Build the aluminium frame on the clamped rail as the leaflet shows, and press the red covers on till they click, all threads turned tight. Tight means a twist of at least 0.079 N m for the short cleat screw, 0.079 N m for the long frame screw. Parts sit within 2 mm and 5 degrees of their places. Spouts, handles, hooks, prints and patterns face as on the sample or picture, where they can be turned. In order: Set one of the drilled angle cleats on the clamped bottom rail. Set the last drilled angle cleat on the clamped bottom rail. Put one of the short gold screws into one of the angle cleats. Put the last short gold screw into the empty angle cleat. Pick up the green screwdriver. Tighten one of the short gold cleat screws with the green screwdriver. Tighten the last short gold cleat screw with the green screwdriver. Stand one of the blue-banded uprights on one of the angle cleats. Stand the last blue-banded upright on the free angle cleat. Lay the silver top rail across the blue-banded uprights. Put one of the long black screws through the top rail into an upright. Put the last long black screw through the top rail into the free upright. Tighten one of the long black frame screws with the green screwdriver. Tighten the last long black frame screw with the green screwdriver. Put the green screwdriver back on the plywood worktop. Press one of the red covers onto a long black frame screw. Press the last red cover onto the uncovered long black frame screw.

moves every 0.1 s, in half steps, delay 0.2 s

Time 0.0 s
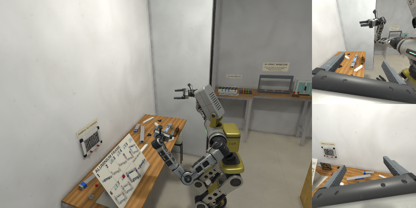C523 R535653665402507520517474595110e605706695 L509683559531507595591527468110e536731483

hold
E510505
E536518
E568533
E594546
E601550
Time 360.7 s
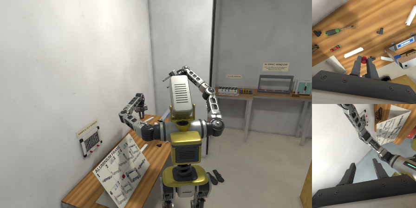C523 R514609604420534451551582473050e595625580 L458698637501600500590499544017e433657571

R506500500 L504500502 B500500444
L504500502 B500500437
R502500500 B500500437
B500500443
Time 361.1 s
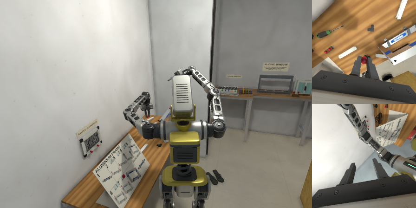C523 R528609606414534462547582467050e607625570 L477698646501600500595500532017e446657586

R498500500 B500500454
B500500469
L498500499 B500500487
R494500500 L496500499
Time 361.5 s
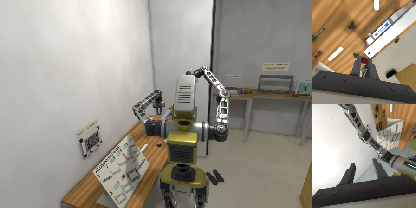C523 R546609606409534477541582459050e616625559 L501698654500600500599500516017e459656598

hold
L498500501
hold
hold
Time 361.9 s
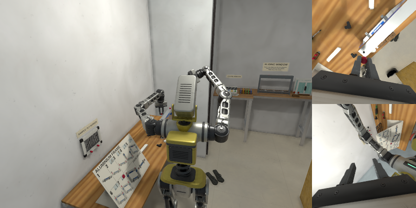C523 R546609606409534477541582459050e616625559 L502698654501600500599499515017e459657598

hold
L500510500
L500522500
L500538500
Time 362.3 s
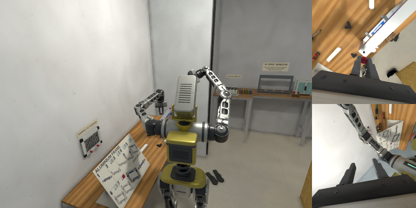C523 R546609606409534477541582459050e616625559 L502698654500600500599500515017e459657598

L502546499
L502540499
L500526500
L500514500
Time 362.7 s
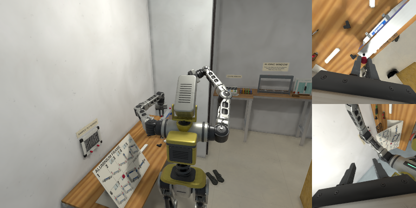C523 R546609606409534478541582459050e616625559 L502707654500600500599500516017e458661597

hold
L500500500
hold
L500500500
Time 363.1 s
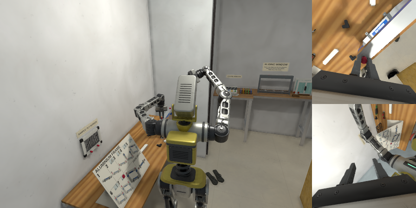C523 R546609606409534478541582459050e616625559 L502709654500600500599500515017e458661597

L500504500501500502500
L501510502
L501512502
L500510500
L499508498
L500508500
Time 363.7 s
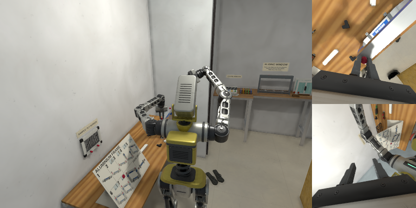C523 R546609606409534478541582459050e616625559 L502711654500600500599500515017e458662597

L500508500
hold
hold
L500502500
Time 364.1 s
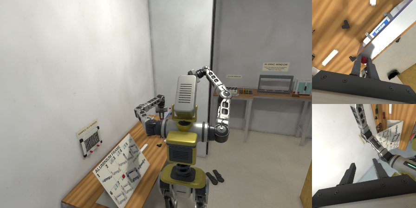C523 R546609606409534478541582459050e616625559 L502711654500600501599500515017e458662597

L500496500
L500488500
L500484500
L500488500
L500496500
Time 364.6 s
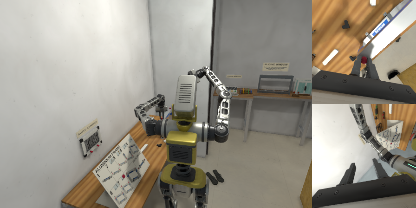C523 R546609606409534478541582459050e616625559 L502709654500600500599500515017e458661598

hold
hold
L500506500
L498512501
L498512501500502500500
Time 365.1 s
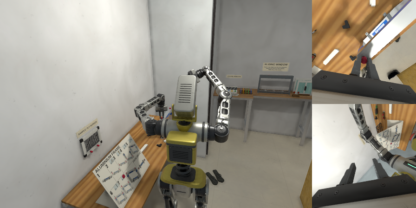C523 R546609606409534478541582459050e616625559 L502710654500600500599500515017e458661598

L500510500
L500510500
L500510500
L500506500
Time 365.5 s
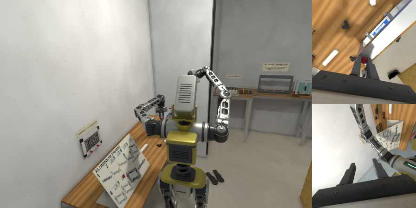C523 R546609606409534478541582459050e616625559 L502712654500600500599500514017e458662597

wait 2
L500510500
L500514500
L500522500
L500530500
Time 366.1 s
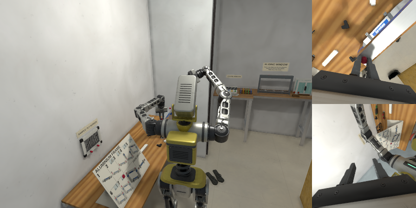C523 R546608606409534478541582459050e616625559 L502712654500600501599500515017e458663597

L500534500
L500538500
L500540500
hold
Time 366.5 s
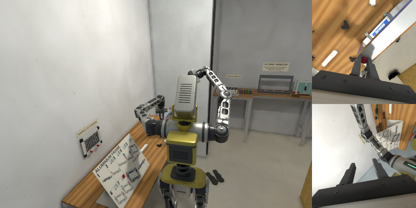C523 R546608605409534478541582459050e616625559 L502712654500600501599500515017e458663597

L500540500498500501500
hold
L500538500
L500532500
L500522500
L500514500
L500506500
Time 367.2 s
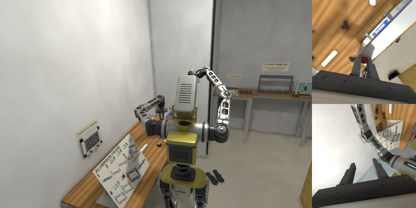C523 R546608605409534478541582459050e616625559 L502712654500600502599500515017e458663597

L500504500
hold
hold
L500504500500500500515
hold
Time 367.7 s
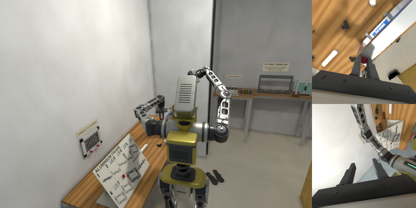C523 R546608606409534478541582459050e616625559 L502712654500600501599500515017e458663597

hold
hold
L500494500
L500484500
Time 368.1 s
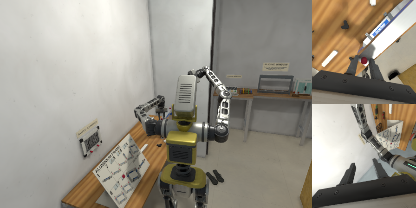C523 R546608606409534478541582459050e616625559 L502713654500600501599500515032e458663597

L500466500500500500540
L500448500498500501540
L500434500500500500540
L502426499500500500540
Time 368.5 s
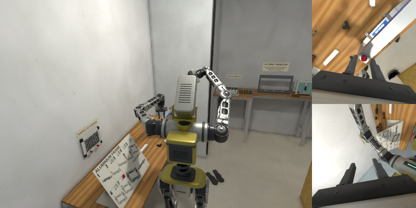C523 R546609606409534478541582459050e616625559 L502704654499600501599500515077e458660598

L499436498500500500533
L499456498
L500476500
hold
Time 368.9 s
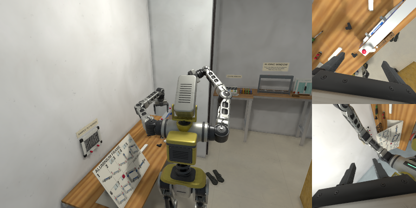C523 R546609606409534478541582459050e616625559 L502692654500600501599500515110e459654598

hold
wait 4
L500502500
hold
hold
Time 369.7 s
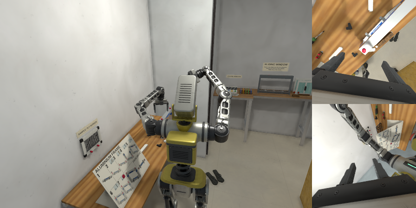C523 R546609606409534478541582459050e616625559 L502691654500600501599500515110e460654598

hold
R500500500500500500540
R500500500500500500540
R500500500500500500540
R500500500500500500520
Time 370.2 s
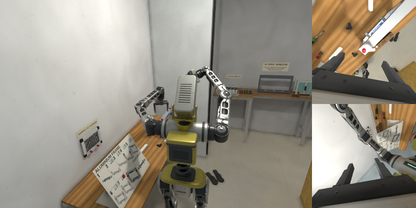C523 R546609606409534478541582459090e616625559 L502691654500600501599500515110e460654598

hold
hold
hold
hold
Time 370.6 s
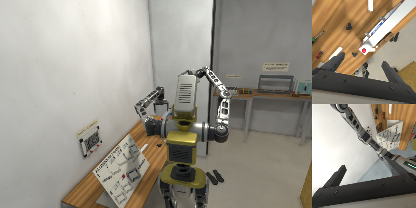C523 R546609606409534478541582459110e616625559 L502691654500600501599500515110e460654598

hold
hold
hold
hold
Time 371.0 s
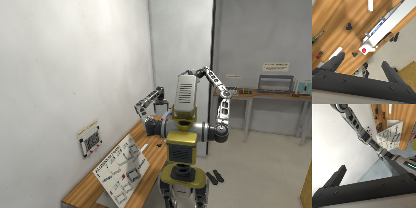C523 R546609606409534478541582459110e616625559 L502691654500600501599500515110e460654598

hold
hold
hold
hold
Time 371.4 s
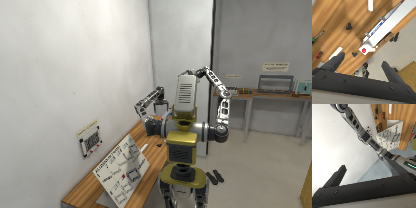C523 R546609606409534478541582459110e616625559 L502691654500600501599500515110e460654598

done
